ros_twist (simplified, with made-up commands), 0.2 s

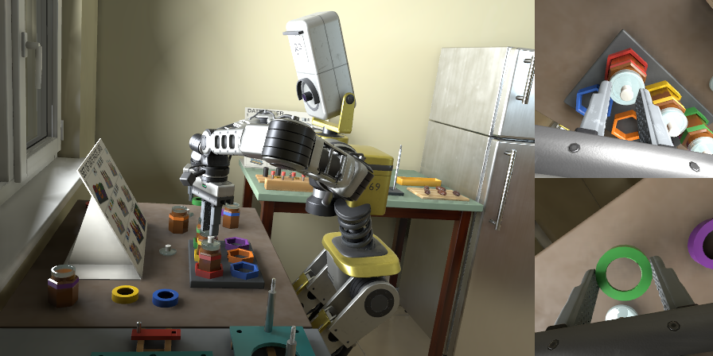R 355 -409 46, -7 -20 -98, -95 33 0, 56. L 356 162 142, 0 0 -100, 49 -87 0, 28. Base. Camera 438 1290 544, -18 -96 -23, -98 16 10

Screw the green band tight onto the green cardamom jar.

right_twist: {linear: {x: 0.000, y: 0.199, z: 0.103}, angular: {x: 0.01, y: -0.02, z: 1.53}}
right_gripper: {position: 0.044}
left_twist: {linear: {x: 0.099, y: 0.185, z: 0.042}, angular: {x: 0.02, y: 0.00, z: 1.40}}
left_gripper: {position: 0.068}
cmd_vel: {linear: {x: 0.000, y: 0.000}, angular: {z: 0.00}}
